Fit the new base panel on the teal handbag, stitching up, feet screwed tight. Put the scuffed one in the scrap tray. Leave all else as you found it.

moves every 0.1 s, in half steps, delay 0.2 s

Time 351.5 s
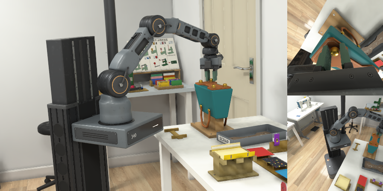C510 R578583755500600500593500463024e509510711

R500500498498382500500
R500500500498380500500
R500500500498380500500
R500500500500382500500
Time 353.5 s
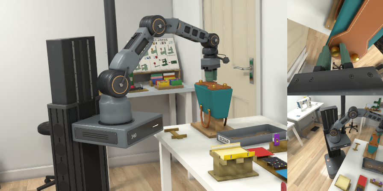C510 R578583755500600500442500418024e509510711

R500500500500400500500
R500500500500424500500
R500500498500458500500
R500500500500486500500
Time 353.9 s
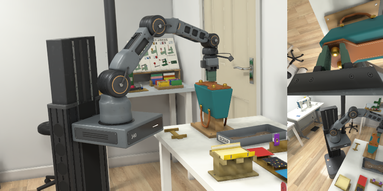C510 R578583755500600500528500404024e509510711

hold
hold
R500500500500504500476
R500500500500506500500
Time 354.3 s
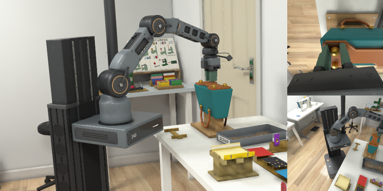C510 R578583755500600500540500408024e509510711

R500500500500506500500
R500500498500512500500
R500500498500534500500
R500500498500562500500
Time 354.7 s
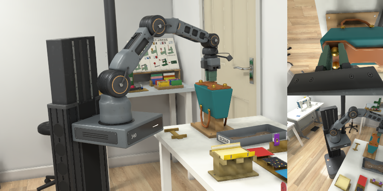C510 R578583755500600500536500407018e509510711

R500500498500588500500
R500500500502608500500
R500500500502618500500
R500500500502620500500
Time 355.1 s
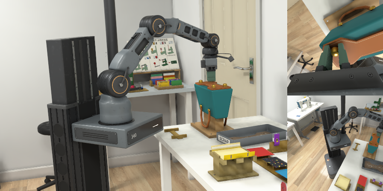C510 R578583755500600500473500404018e509510711

R500500500502618500500
R500500500502618498500
R500500500502620498500
R500500500502620498500
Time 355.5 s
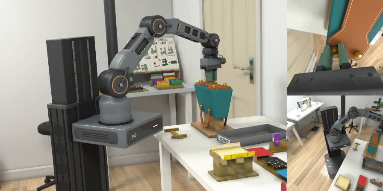C510 R578583755499600499408499461018e509511711

R500500500502618498500
R502500500502618496500
R502500500502618496500
R502500500502620496500
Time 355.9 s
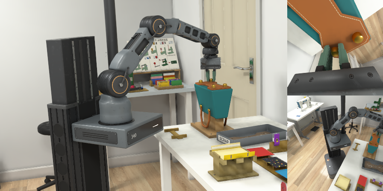C510 R578583755499600500412499547018e509511711

R502500500500620498500
R502500500500618498500
R502500500500618498500
R502500500500618498500
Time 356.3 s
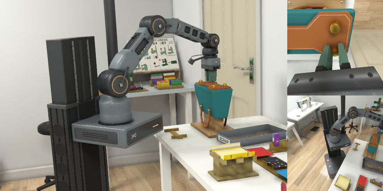C510 R578583755499600500482500598018e509510711

R502500500500620498500
R502500500500620498500
R502500500500618498500
R502500498500618498500
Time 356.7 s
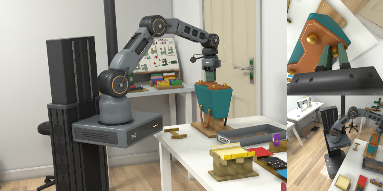C510 R578583755500600500565500576018e509510711

R502500498502620498500
R502500498502620498500
R502500498502618498500
R502500498502616498500
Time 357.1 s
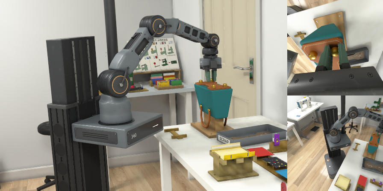C510 R578583755500600500600500496018e509511711

R500500498502600498500
R500500498500576498500
R500500498500544500500
hold
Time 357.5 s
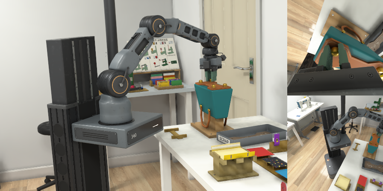C510 R578583755500600500575500434018e509510711

hold
R500500498500496500510
R500500498500494500507
R500500498500492500500
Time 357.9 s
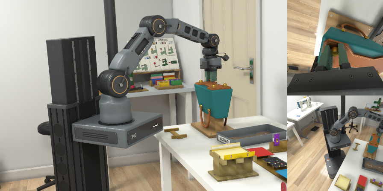C510 R578583755500600500567500426018e509511711

R500500498500488500500
R500500500500466500500
R500500500500438500500
R500500500500410500500
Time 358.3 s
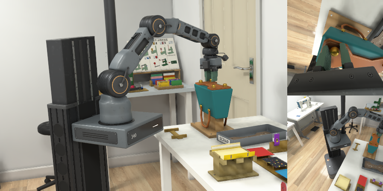C510 R578583755500600500573500432025e509510711

R500500500498390500500
R500500500498382500500
R500500500500382500500
R500500500500382500500
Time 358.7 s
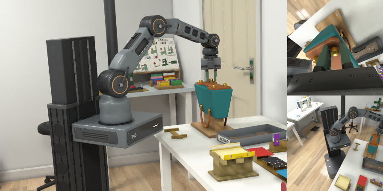C510 R578583755500600500600500496025e509511711

R500498500498382500500
R500500500498382500500
R500500498500380500500
R500500498500380500500
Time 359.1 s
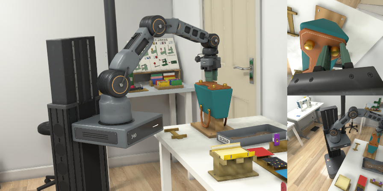C510 R578583755500600500566500575025e509511711

R498500500498380500500
R498500500498382500500
R500500500498382500500
R502498500498382500500
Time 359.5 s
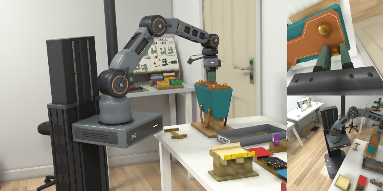C510 R578583755500600500472500596025e509510711

R500500500498380500500
R500500500500380500500
R500500500500380500500
R500500500498382500500
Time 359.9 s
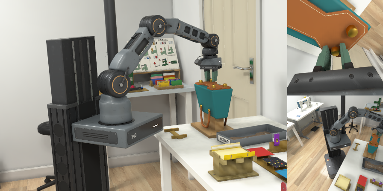C510 R578583755500600500407500538025e509510711

R500500500498382500500
R500500500498382500500
R500500498498382500500
R498500500498380500500
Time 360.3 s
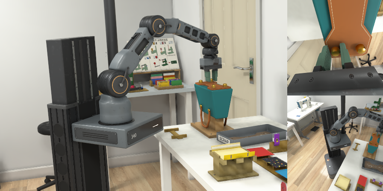C510 R578583755500600500408500462025e509511711

R500500500500380500500
R500498500500380500500
R500498498498384500500
R500500500498400500500
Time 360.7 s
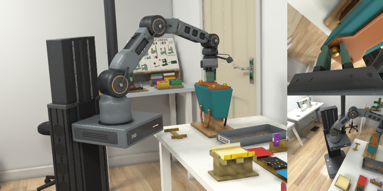C510 R578583755500600500483500401025e509510711

R500500500500424500500
R500500500500458500500
R500500498500486500500
hold
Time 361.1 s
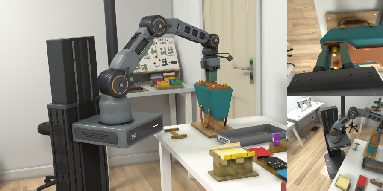C510 R578583755500600500539500408025e509510711

R500500500
R500498500500500500475
R500500500500502500500
R500500500500506500500
R500500500500508500500
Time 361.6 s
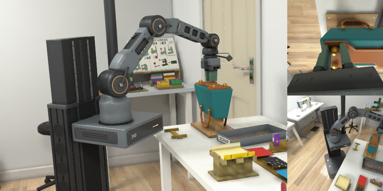C510 R578583755500600500539500408025e509510711

R500500500500512500500
R500500498500534500500
R500500500500560500500
R500500500502588500500
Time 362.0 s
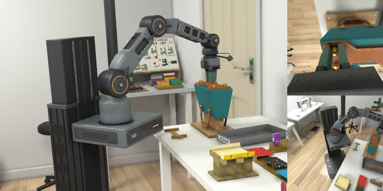C510 R578583755500600500526500403017e509510711

R500500500502610500500
R500500500502618500500
R500500500502618500500
R500500500502618498500
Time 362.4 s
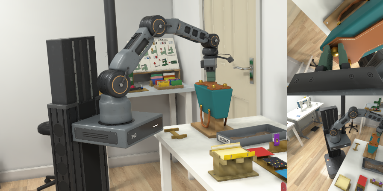C510 R578583755500600499452499412017e509511711

R500500500502618498500
R500500500502618498500
R500500500502618498500
R502500500502620498500
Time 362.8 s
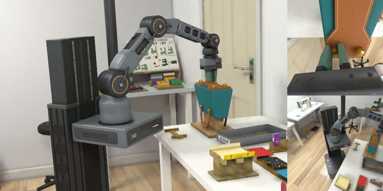C510 R578583755499600499402499482017e509511711

R502500500502620496500
R502500500502620496500
R502500500502618496500
R502500500500618498500
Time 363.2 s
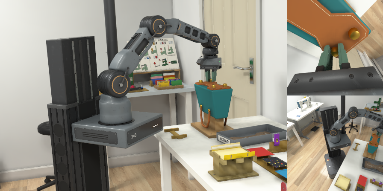C510 R578583755499600500418499557017e509511711

R502500500500618498500
R502500500500618498500
R502500500500620498500
R502500500500620498500
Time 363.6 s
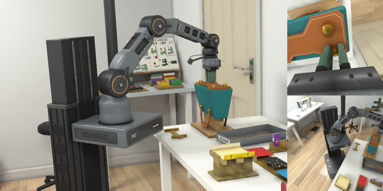C510 R578583755499600500492500600017e509511711

R502500500500620498500
R502500500502618498500
R502500500502618498500
R502500498502618498500
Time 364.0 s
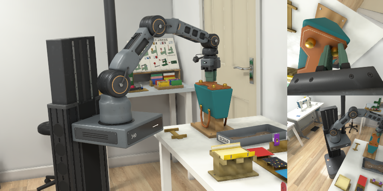C510 R578583755499600500581501559017e509511711

R502500498502620498500
R502500498502620498500
R502500498502616498500
R500500498500598498500
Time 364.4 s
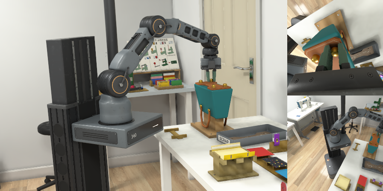C510 R578583755499600500597501474017e509511711

R500500498500576498500
R500500498500544498500
hold
hold
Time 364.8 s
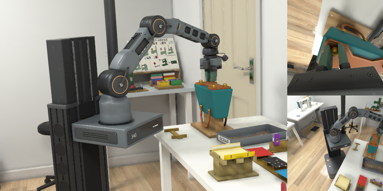C510 R578583755499600500569501427017e509511711

hold
R500500498500496498510
R500500498500494498507
R500500498500492498500
R500500498500488498500
